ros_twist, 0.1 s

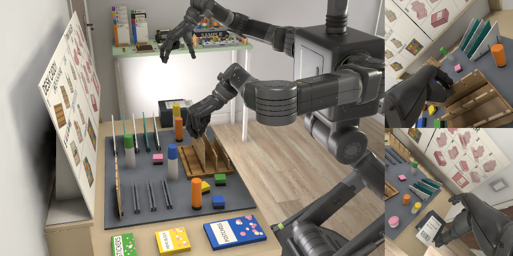R 474 -312 280, 0 0 -100, 98 18 0, 96, tips 15 -12 123, 24 105 124, 6 106 125, -10 40 66, -21 39 60. L 472 17 116, 11 5 -99, -99 -1 -11, 0, tips 15 -40 124, 24 -54 125, 6 -54 125, -10 -43 56, -22 -41 51. Base. Camera 693 1106 676, -17 -88 -44, -98 19 -2

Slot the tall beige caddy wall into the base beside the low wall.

right_twist: {linear: {x: 0.000, y: 0.000, z: 0.000}, angular: {x: 0.00, y: 0.00, z: 0.00}}
right_gripper: {position: 0.096}
right_thumb: {thumb_x: 0.000, thumb_y: 0.000, thumb_z: 0.000}
right_index: {index_x: 0.000, index_y: 0.000, index_z: 0.000}
right_middle: {middle_x: 0.000, middle_y: 0.000, middle_z: 0.000}
right_ring: {ring_x: 0.000, ring_y: 0.000, ring_z: 0.000}
right_little: {little_x: 0.000, little_y: 0.000, little_z: 0.000}
left_twist: {linear: {x: -0.003, y: 0.003, z: -0.010}, angular: {x: 0.01, y: -0.04, z: -0.04}}
left_gripper: {position: 0.000}
left_thumb: {thumb_x: 0.000, thumb_y: 0.000, thumb_z: 0.000}
left_index: {index_x: 0.000, index_y: 0.000, index_z: 0.000}
left_middle: {middle_x: 0.000, middle_y: 0.000, middle_z: 0.000}
left_ring: {ring_x: 0.000, ring_y: 0.000, ring_z: 0.000}
left_little: {little_x: 0.000, little_y: 0.000, little_z: 0.000}
cmd_vel: {linear: {x: 0.000, y: 0.000}, angular: {z: 0.00}}
